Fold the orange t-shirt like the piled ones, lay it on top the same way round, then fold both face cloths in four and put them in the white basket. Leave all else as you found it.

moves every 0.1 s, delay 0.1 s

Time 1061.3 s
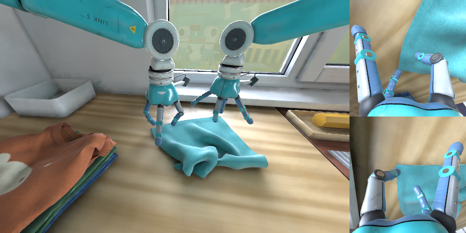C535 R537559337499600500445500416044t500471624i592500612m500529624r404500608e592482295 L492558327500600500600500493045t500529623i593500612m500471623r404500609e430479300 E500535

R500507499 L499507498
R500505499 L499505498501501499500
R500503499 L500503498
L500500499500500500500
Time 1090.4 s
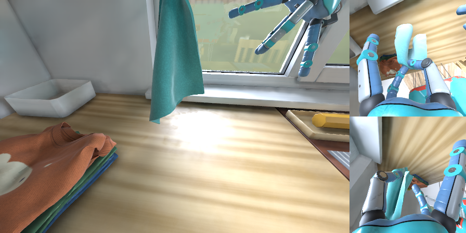C535 R548509327445583509461484409033t500476623i596500609m500523623r404500608e628467272 L496479327500600500595500530001t500508621i575500622m500494619r425500622e433437295 E500535

R497509498505496509500t500498500m500503500 L500493495500487500500
R496510498505497509500 L501493495500486500500
R496510498506497509500t500498500m500502500 L501493495500486500500
R495510498506497509500 L500494495500487500500
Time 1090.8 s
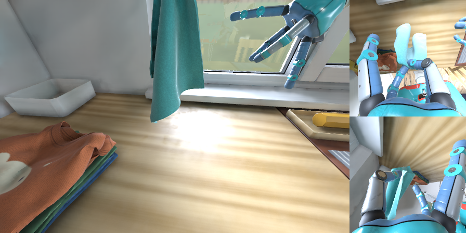C535 R546513327434574512468486406037t500474623i596500609m500526623r404500608e631472268 L497476325500600500587500549001t500508621i575500622m500494619r425500622e433434294 E500535

R494511498505496509500t500498500m500502500 L500494495500487500500
R493511498505496509500 L500494495500486500500
R493512498505497509500t500497500m500503500 L500494496501486500500
R492512498505497509500t500498500 L500495496501487500500
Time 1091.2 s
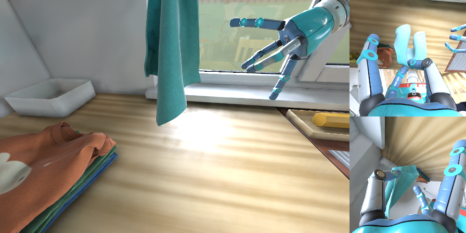C535 R543518327424563514475491404041t500472623i596500609m500528623r404500608e632479266 L497475323500600500575500566001t500508621i575500622m500494619r425500622e432432293 E500535

R492512497505496509500t500498500m500503500 L500495495500487500500
R492512498506496509500 L500496495500486500500m500516490
R492512498506497508500t500498500 L500496495500487500500
R492511497505497507500 L500496495500488500500
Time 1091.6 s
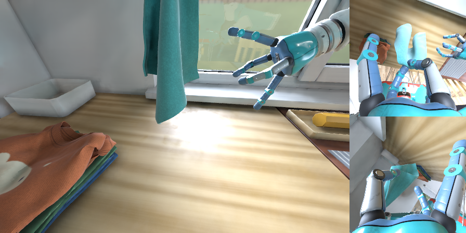C535 R540524326416552514481496402047t500470623i596500609m500530623r404500608e632490264 L497473322500600500560500580001t500508621i575500622m500494619r425500622e432430292 E500535

R493509497504497507500m500501500 L500497496500490500500
R494507498503498506500 L500498497500492500500m500516489
R496504499502499504500 L500498498500494500500
R498502499 L500498498
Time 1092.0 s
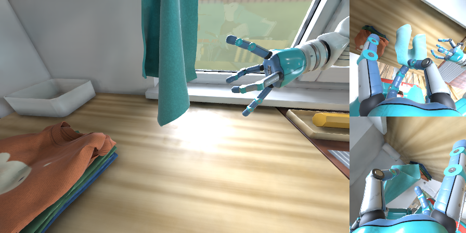C535 R537528325411543513485500401049t500469623i596500609m500531623r404500608e630499262 L497473321500600500548500588001t500509621i575500622m500494619r425500622e431429291 E500535

hold
hold
hold
hold
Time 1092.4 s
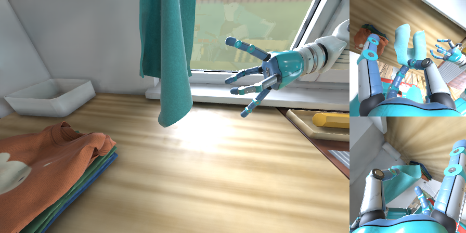C535 R537529325410542513485500401049t500469623i596500609m500531623r404500608e629500262 L497473321500600500547500588001t500509621i575500622m500494619r425500622e431429291 E500535

hold
hold
hold
hold
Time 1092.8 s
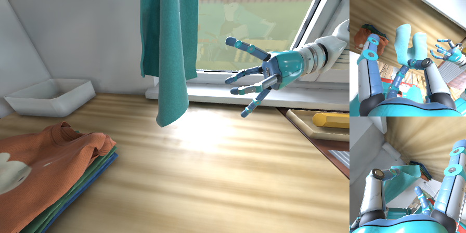C535 R537529325410542513485500401049t500469623i596500609m500531623r404500608e629500262 L497473321500600500547500588001t500509621i575500622m500494619r425500622e431429291 E500535

hold
hold
hold
hold
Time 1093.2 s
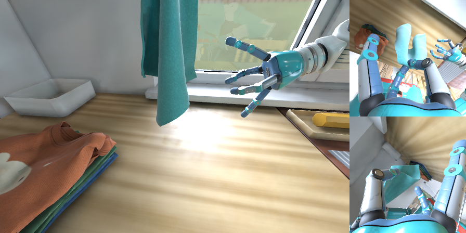C535 R537529325410542513485500401049t500469623i596500609m500531623r404500608e629500262 L497473321500600500547500588001t500509621i575500622m500494619r425500622e431429291 E500535

hold
hold
hold
hold
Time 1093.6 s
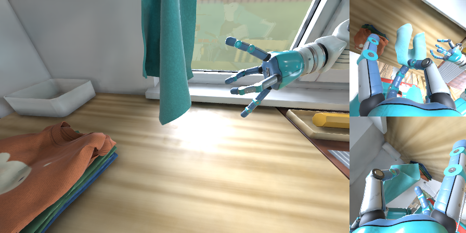C535 R537529325410542513485500401049t500469623i596500609m500531623r404500608e629500262 L497473321500600500547500588001t500509621i575500622m500494619r425500622e431429291 E500535

hold
hold
hold
hold
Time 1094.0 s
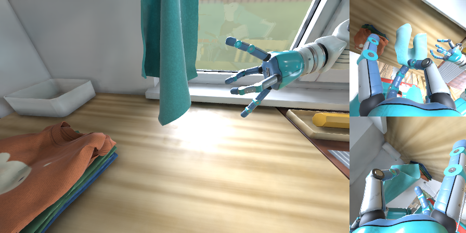C535 R537529325410542513485500401049t500469623i596500609m500531623r404500608e629500262 L497473321500600500547500588001t500509621i575500622m500494619r425500622e431429291 E500535

hold
hold
hold
hold
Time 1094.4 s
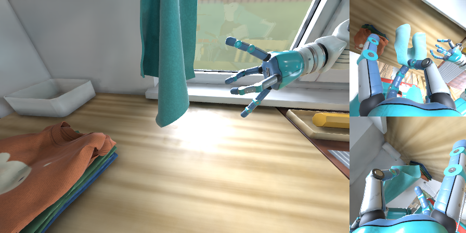C535 R537529325410542513485500401049t500469623i596500609m500531623r404500608e629500262 L497473321500600500547500588001t500509621i575500622m500494619r425500622e431429291 E500535

hold
hold
hold
hold
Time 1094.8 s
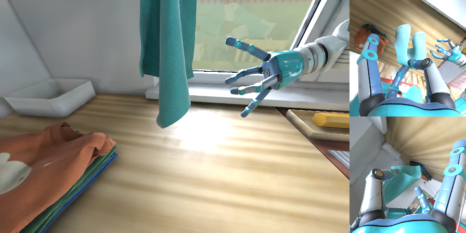C535 R537529325410542513485500401049t500469623i596500609m500531623r404500608e629500262 L497473321500600500547500588001t500509621i575500622m500494619r425500622e431429291 E500535

hold
hold
hold
hold
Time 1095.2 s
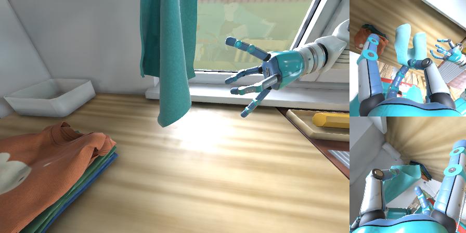C535 R537529325410542513485500401049t500469623i596500609m500531623r404500608e629500262 L497473321500600500547500588001t500509621i575500622m500494619r425500622e431429291 E500535

hold
hold
hold
hold
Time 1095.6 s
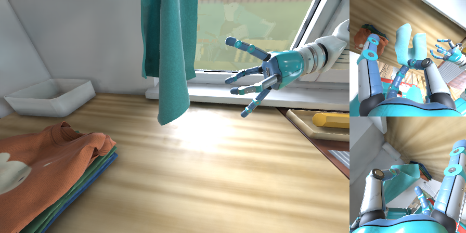C535 R537529325410542513485500401049t500469623i596500609m500531623r404500608e629500262 L497473321500600500547500588001t500509621i575500622m500494619r425500622e431429291 E500535

hold
hold
hold
hold
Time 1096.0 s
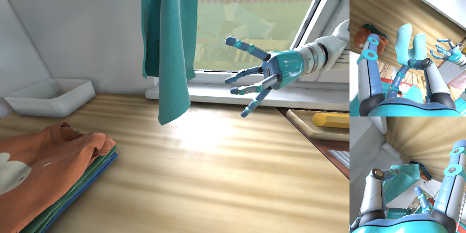C535 R537529325410542513485500401049t500469623i596500609m500531623r404500608e629500262 L497473321500600500547500588001t500509621i575500622m500494619r425500622e431429291 E500535

hold
hold
hold
hold
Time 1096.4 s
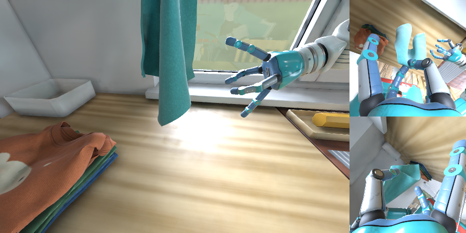C535 R537529325410542513485500401049t500469623i596500609m500531623r404500608e629500262 L497473321500600500547500588001t500509621i575500622m500494619r425500622e431429291 E500535

hold
hold
hold
hold
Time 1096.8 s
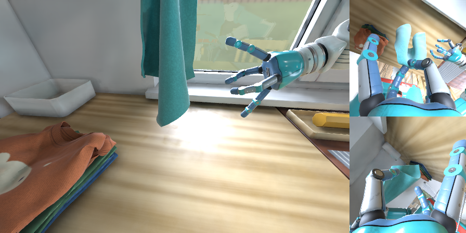C535 R537529325410542513485500401049t500469623i596500609m500531623r404500608e629500262 L497473321500600500547500588001t500509621i575500622m500494619r425500622e431429291 E500535

hold
hold
hold
hold
